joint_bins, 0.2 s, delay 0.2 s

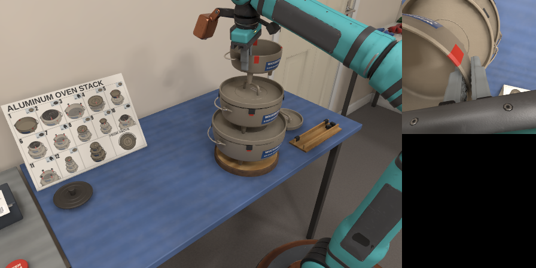R joints 19 -16 90 -7 104 -17, 435 -155 394, -1 -13 -99, 5 99 -13, 8. Camera 154 708 762, 37 -74 -57, -90 -44 -1

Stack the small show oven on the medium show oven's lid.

128 128 128 128 128 128 0
